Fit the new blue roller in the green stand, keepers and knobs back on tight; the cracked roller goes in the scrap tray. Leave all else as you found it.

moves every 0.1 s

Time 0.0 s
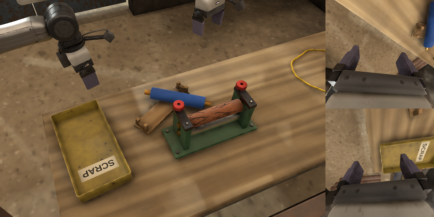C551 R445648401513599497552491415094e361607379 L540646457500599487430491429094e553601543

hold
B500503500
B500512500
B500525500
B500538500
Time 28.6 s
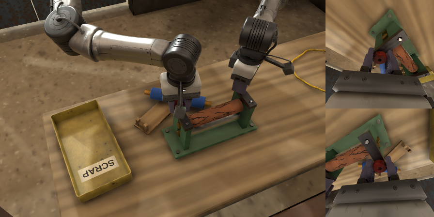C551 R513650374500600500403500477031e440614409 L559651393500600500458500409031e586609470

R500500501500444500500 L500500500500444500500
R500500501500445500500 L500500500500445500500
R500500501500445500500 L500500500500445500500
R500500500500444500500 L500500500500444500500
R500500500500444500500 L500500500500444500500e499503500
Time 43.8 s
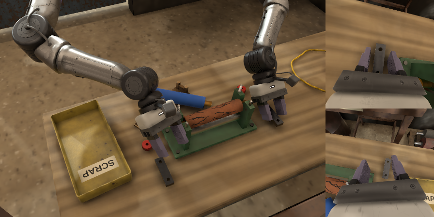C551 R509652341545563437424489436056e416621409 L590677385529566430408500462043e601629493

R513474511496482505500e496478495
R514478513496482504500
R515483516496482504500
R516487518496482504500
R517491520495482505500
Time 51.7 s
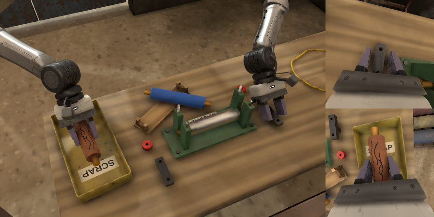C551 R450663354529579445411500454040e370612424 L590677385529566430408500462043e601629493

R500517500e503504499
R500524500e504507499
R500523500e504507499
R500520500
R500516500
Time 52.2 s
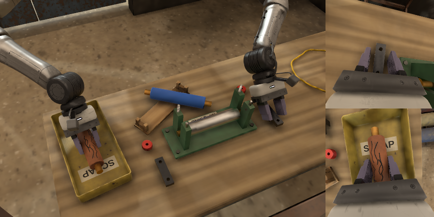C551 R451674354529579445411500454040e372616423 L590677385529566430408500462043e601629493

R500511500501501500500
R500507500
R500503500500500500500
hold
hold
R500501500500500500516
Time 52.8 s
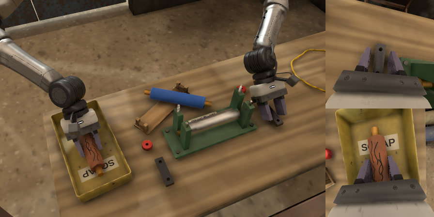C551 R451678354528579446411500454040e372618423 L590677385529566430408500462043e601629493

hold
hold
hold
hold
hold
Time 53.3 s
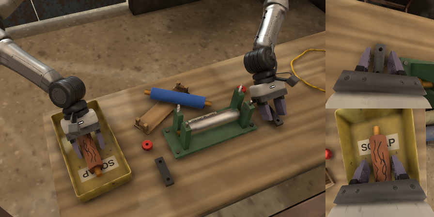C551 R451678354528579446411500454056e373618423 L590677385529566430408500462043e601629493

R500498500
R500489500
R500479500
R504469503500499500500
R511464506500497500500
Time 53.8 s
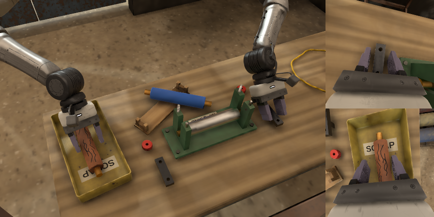C551 R451670355528579446411500454056e371615423 L590677385529566430408500462043e601629493

R525469515500492499500
R538479523499487499500e508493493
R546487529500484498500e514495490
R547489529500484498500
R547490529500484498500
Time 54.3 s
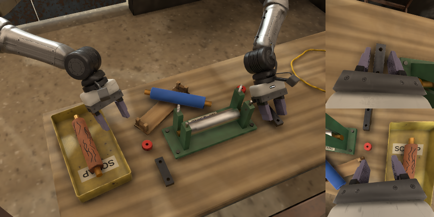C551 R472659368543578454425502434056e376612419 L590677385529566430408500462043e601629493

R547491529499484499500
R548492530500484499500
R547494530500484498500e526501488
R547496531500484498500e529501488
R547499531500485498500e531503489
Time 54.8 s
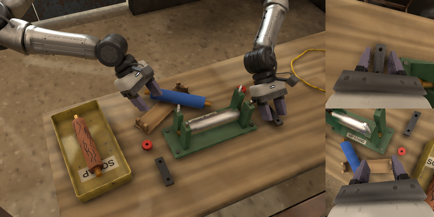C551 R494656382555576466445503417056e389613413 L590677385529566430408500462043e601629493

R547501531500485498500
R546502530500485498500
R545503529499485499500
R542503527499486499500
R532503521500489499500e527501495
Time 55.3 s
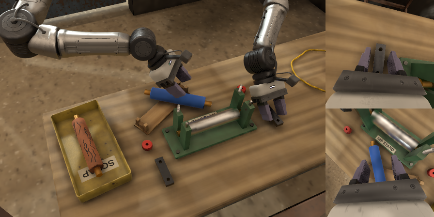C551 R520657399564575483471503404056e407617409 L590677385529566430408500462043e601629493

R522502514500492499500
R510500507
R503500503
hold
hold
hold
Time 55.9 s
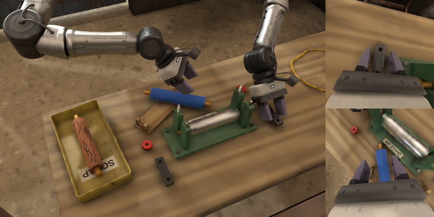C551 R524657401566574486476503403056e412617409 L590677385529566430408500462043e601629493

R504509499502499501500
R508519498504499502500
R511528497506499503500
R511530497506500504500
R508527499
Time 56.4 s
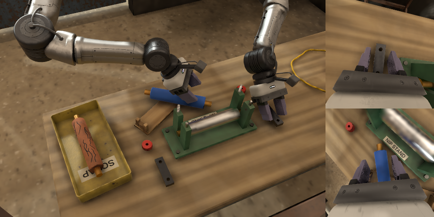C551 R528667400563578492477509403056e418621409 L590677385529566430408500462043e601629493

R504522500502500501500
R501518501
R500516501
R500510501
hold
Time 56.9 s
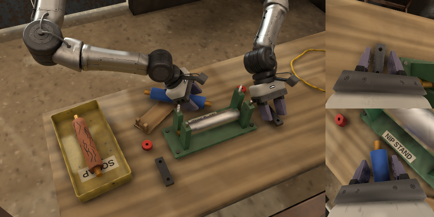C551 R529676401562578494476511403056e420626411 L590677385529566430408500462043e601629493

hold
R500500500500500500460
R500500500500500500460
R500500500500500500460
hold
R500500500500500500460
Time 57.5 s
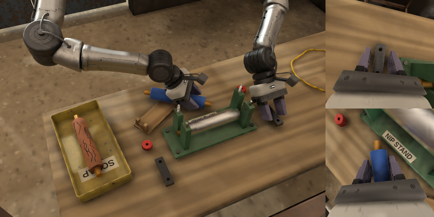C551 R529676401562578494476511403041e420626411 L590677385529566430408500462043e601629493

R500500500500500500460
R500500501500500500490
R500500501500500500490
R500500501500500500490
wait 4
R500489500e500491497
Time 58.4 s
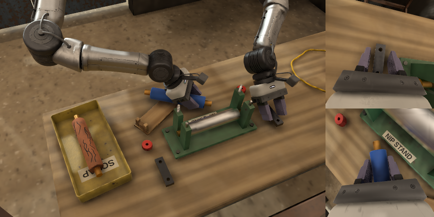C551 R529676401562578494477511403040e420626411 L590677385529566430408500462043e601629493

R500477500500500500500
R500466499497498501500
R499461498495494501500
R500456498491489502500
R500454499489486502500
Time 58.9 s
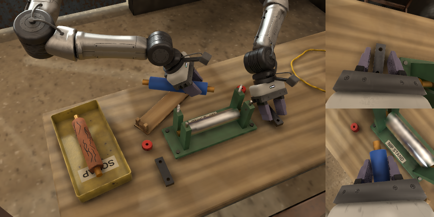C551 R529658401562578493487501401040e419616408 L590677385529566430408500462043e601629493

R503454498487485502500
R505458495487485503500e505470495
R511466490487485503500e513473496
R517474485487485503500e520478497
R525484480487485502500e527487499 Le501497499
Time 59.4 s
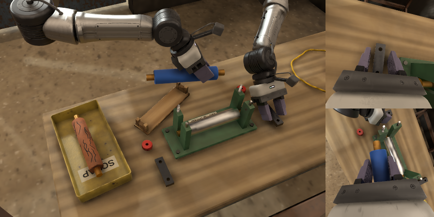C551 R534641396561579492515478404040e423603406 L590677385529566430408500462043e601629493

R531491475487485502500e534492501
R534496472486486502500
R534500471487486502500
R527506477489489502500
R519514484492493502500
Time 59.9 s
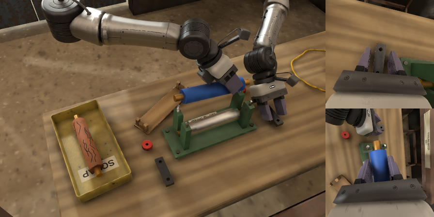C551 R550641384562578490538460417040e441602407 L590677385529566430408500462043e602628492

R509520491
R503521496498499501500
R499514499
R499505500
hold
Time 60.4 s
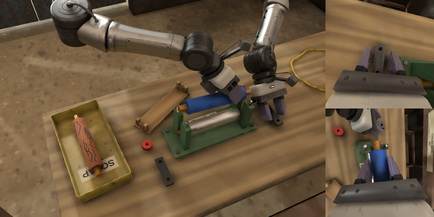C551 R552649382562578490539458418040e445606409 L590677385529566430408500462043e602628492

hold
R499504499
R499510499
R501511499
R503507500
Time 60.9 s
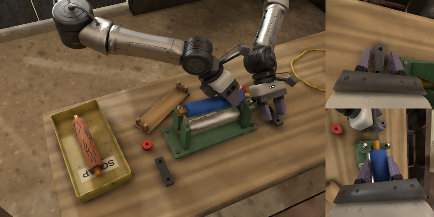C551 R552652382562578490539458418040e445608409 L590677385529566430408500462043e602628493

R503505500500500499500
R502505500501500497500
R500508500502500495500
R499511500503500494500
R498514499502500495500
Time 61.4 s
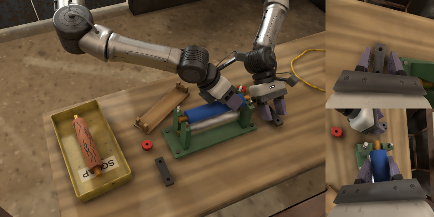C551 R553656382567574492537458417040e444613410 L590677385529566430408500462043e602628493

R498515498501501497500
R499513498
R499510499
R500504499
hold
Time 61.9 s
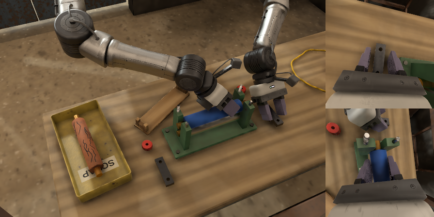C551 R552662382569572493535458416040e443618411 L590677385529566430408500462043e602628493

R500500499
hold
R501501499500500500514
hold
hold
hold
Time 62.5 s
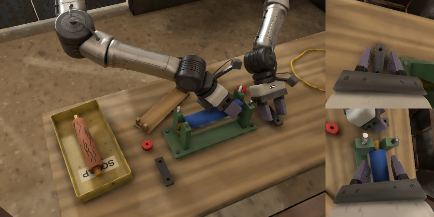C551 R552663382569572493535458416054e443618411 L590677385529566430408500462043e602628492

R499499501
R495491504
R492481506500500500492
R487472505500501499500
R483470502501503499500
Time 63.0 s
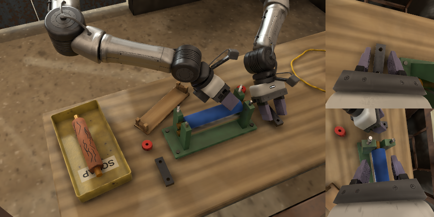C551 R548654384570571492533457416054e439614409 L590677385529566430408500462043e602628492

R480476494503509498500
R479484486504515497500
R478490479505518496500
R478492477505518496500
R477493476504518496500
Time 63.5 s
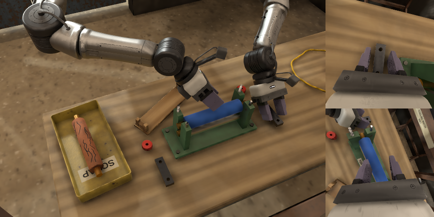C551 R537647375570568478507463407046e427610407 L590677385529566430408500462043e602628493

R477492476504518496500
R476492475505518496500e484496499
R477492475505518496500
R477492476504518496500
R477494476504518496500
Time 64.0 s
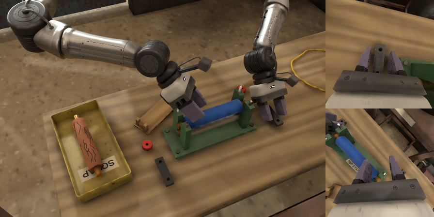C551 R525643362565566461474471408046e418609407 L590677385529566430408500462043e602628492

R478496478504518496500
R478499478504518496500
R480502481504518496500
R481505482505519496500
R482510483505518496500
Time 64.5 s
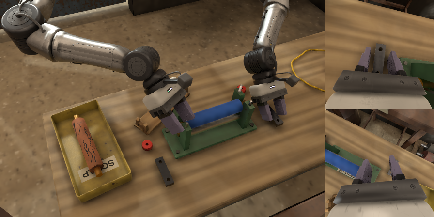C551 R514643352554565447443482420046e414612407 L590677385529566430408500462043e602628492

R482514483504518496500
R483519486504518496500
R485523488504518496500
R487527490505518496500e504514503
R488529491504518496500e505515504
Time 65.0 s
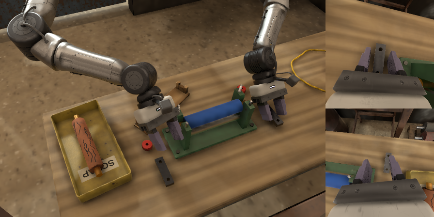C551 R506655345540566437419493441046e414619409 L590677385529566430408500462043e602628492

R488529491504518496500e507516504
R489527493504516496500
R491521495503512497500
R494515496502509498500
R497507497
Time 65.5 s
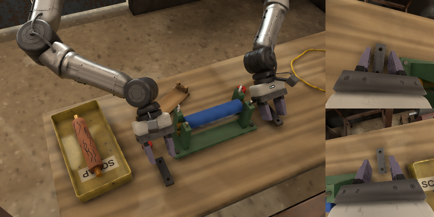C551 R502666342528568433408500461046e416626411 L590677385529566430408500462043e602628492

hold
R500500500
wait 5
R500501501
hold
hold
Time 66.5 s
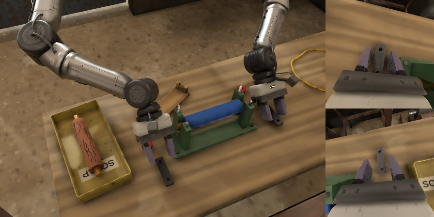C551 R502666342528568433408500461046e417626411 L590677385529566430408500462043e602628492

hold
R503506494499500500500
R506513488498500499500
R507518487498500499500
R506517489
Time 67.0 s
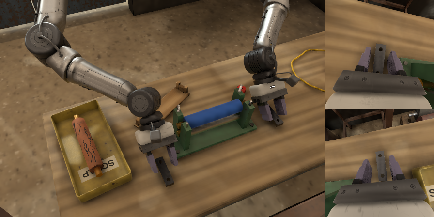C551 R504672338529567431408500462046e421628412 L590677385529566430408500462043e602628492

R504516492499500500500
R502514495
R500509498
hold
hold
R500499500500500500460 L500500500500500500460
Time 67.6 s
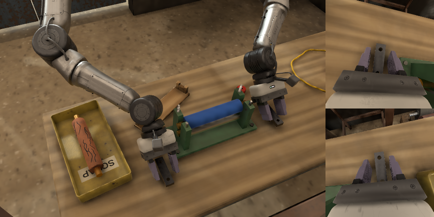C551 R505677336529566431408500462046e425631413 L590677385529566430408500462043e602628492

R501500500500500500460 L500500500500500500460
R500500500500500500460 L500500500500500500460
R500500500
R500500500500500500461
L500500500500500500465
